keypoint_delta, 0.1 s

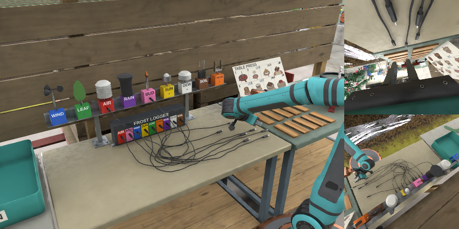R 411 672 1243, 71 57 41, -50 0 86, 24. Camera 768, -2 44 90, 100 4 0

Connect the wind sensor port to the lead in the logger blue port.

R524525503503500492506500494
